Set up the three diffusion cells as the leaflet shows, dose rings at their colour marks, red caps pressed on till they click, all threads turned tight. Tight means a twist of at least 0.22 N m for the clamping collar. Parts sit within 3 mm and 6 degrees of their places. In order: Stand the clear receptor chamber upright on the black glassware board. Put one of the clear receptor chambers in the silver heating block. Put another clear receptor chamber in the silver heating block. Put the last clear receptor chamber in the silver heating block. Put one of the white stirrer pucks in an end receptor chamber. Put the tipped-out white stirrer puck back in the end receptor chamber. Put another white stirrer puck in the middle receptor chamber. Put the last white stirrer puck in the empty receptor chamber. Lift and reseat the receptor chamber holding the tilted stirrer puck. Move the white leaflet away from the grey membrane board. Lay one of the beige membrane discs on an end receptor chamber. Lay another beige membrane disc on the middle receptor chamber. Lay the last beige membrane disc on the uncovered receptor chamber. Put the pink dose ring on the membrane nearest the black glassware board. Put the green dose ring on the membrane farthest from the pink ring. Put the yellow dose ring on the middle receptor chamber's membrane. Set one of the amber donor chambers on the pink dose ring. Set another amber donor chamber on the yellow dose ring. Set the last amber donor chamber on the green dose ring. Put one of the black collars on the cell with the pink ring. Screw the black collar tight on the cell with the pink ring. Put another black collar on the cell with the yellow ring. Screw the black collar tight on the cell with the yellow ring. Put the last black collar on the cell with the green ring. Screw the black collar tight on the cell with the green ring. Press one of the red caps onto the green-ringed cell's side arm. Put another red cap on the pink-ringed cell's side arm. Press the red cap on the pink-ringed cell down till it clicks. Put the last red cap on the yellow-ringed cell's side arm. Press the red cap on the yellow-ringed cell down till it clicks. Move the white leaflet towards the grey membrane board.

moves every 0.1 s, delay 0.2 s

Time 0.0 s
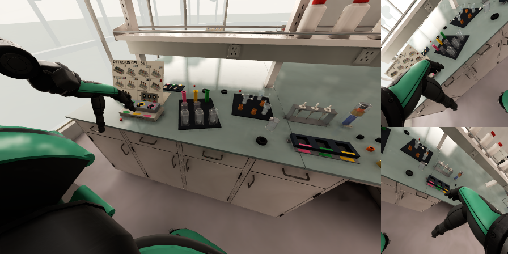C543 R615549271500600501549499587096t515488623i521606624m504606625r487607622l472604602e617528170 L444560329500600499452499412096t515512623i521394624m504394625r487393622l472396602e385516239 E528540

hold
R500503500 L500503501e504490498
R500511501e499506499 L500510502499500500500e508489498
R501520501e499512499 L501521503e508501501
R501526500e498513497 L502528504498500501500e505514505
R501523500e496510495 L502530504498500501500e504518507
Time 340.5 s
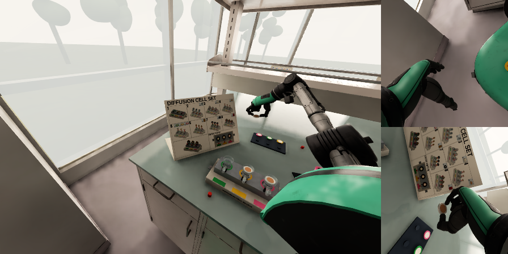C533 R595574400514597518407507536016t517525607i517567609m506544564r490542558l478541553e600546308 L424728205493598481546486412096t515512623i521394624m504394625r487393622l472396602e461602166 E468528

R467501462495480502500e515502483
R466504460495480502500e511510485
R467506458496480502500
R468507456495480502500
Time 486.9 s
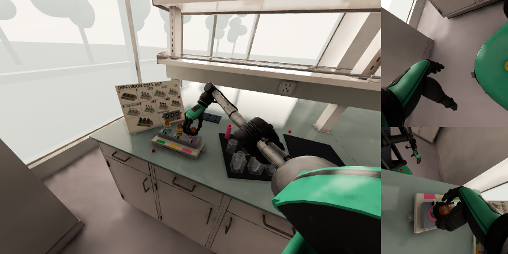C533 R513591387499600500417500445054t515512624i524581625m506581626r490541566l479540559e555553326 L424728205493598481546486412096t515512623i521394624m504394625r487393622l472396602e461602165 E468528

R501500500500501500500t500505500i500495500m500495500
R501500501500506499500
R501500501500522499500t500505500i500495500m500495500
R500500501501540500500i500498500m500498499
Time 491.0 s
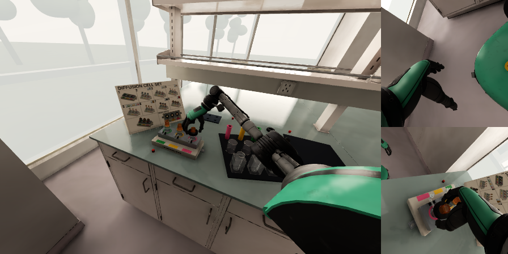C533 R513592387500600501406500466054t515512625i524581626m506581626r490541564l479538558e560557324 L424728205493598481546486412096t515512623i521394624m504394625r487393622l472396602e461602165 E468528

Rr500499501l500501501
hold
hold
hold
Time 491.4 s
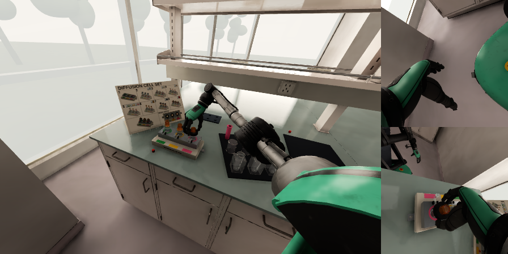C533 R513592387500600500416500445054t515512625i524581626m506581626r490540566l478539559e555553326 L424728205493598481546486412096t515512623i521394624m504394625r487393622l472396602e461602165 E468528

R500500500500501500500t500505500i499495500m500495500
R500500500499505500500
R500500500499522500500t500505500i500495500m500494500
R499500500500539500500t500504499i500498499m500497499
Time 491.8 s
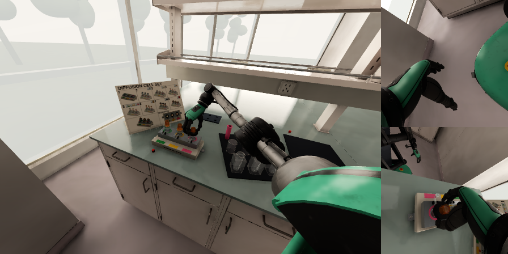C533 R513592387500600500416500446049t515514625i524578626m506578626r490540566l479539559e556553326 L424728205493598481546486412096t515512623i521394624m504394625r487393622l472396602e461602165 E468528

R501500500500550500500t501515498i499494499m500494498r500501498l500500498
R501500500500554501500t502526495i499489498m500489497r500500497e552521477
R500499500500555501500t503528494i499487498m500487496r500500497l501500497
R499500499500555501500t503528494i499485498m500485496r500500497
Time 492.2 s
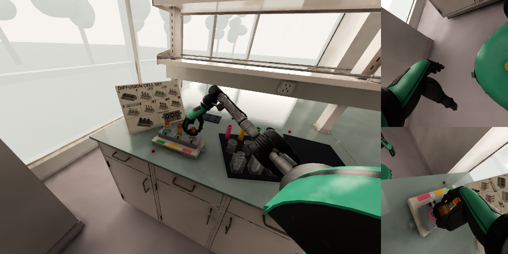C533 R513592388501600500400501499046t515516624i524577625m506577625r490541565l478539558e574564318 L424728205493598481546486412096t515512623i521394624m504394625r487393622l472396602e461602165 E468528

R499500500500555500500r500500497l501501498
R499500500500555500500r500500497l501501498
R499500501500555500500t503526494i498488498m499487497r500500497l500500498
R499500501500555500500t503523495i498490498m499489497l500500498
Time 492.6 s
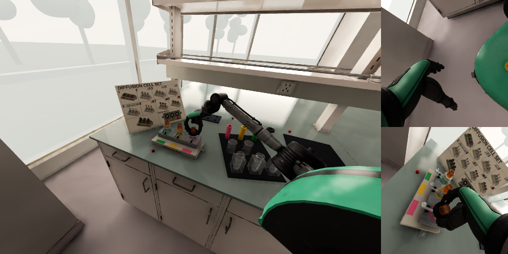C533 R513592388501600499422501563044t515516625i525575625m507576625r490540561l479540556e584565313 L424728205493598481546486412096t515512623i521394624m504394625r487393622l472396602e461602165 E468528

R500500501500555500500t503522495m499490497r500501497l500500498
R500500501500555499500t502520496i499491498l500501498
R500500501500556499500
R500500501500555499500t502521496r500501499l500501499
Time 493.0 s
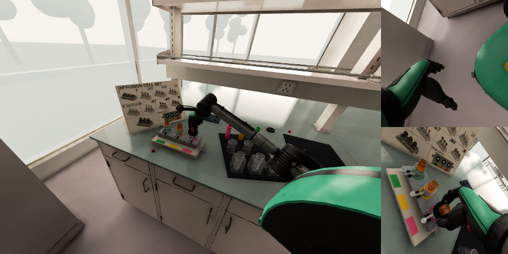C533 R513592388500600499499501600045t515516624i524575625m506576625r490541558l479540553e577569315 L424728205493598481546486412096t515512623i521394624m504394625r487393622l472396602e461602165 E468528

R500499500500538499500t503523495l500501499
R500499500500517498500t503524495i499490498r500501499
Rm500489497r499501499
Rt503525495i498489498r499501499
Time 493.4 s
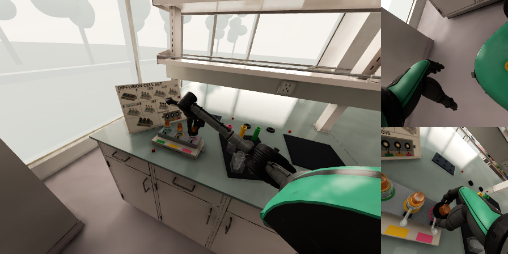C533 R513591388499600500557500582045t515516624i524575625m506576625r490542556l478542551e563571318 L424728205493598481546486412096t515512623i521394624m504394625r487393622l472396602e462602165 E468528

hold
Rt502521496i499491498m500491497
R500500501500499500500t501509499i500496499m500496499
R500500500500497500500t500499500i501500500m500501500
